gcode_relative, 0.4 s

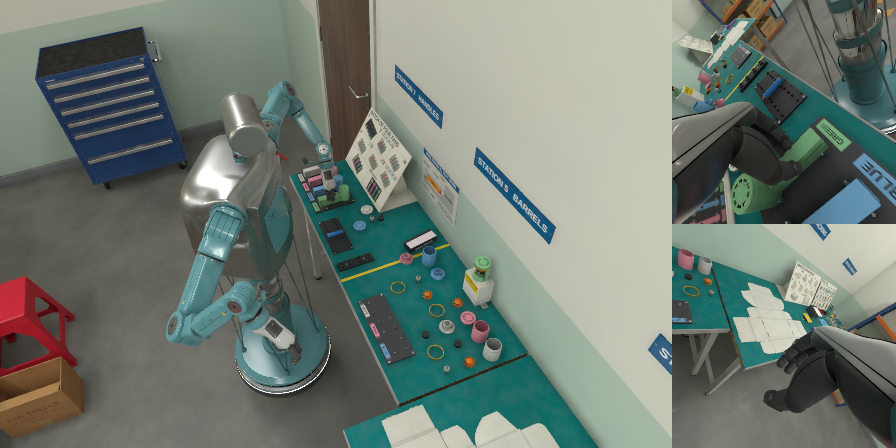R 287 -521 330, 1 0 -100, 91 -42 1, 38, tips 15 20 125, 21 73 125, 4 73 125. L 208 417 54, -5 11 -99, -43 89 12, 18, tips 16 -27 125, 21 -60 125, 4 -60 126. Base. Camera 628 -1171 1536, -17 68 -71, 98 17 -7

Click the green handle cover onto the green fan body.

T2 G91 G1 X1.5 Y0.4 Z-4.7 A-5.5 B-3.7 C0.2 S3.4
T2 M100 (middle) -0.4 1.2 -1.1
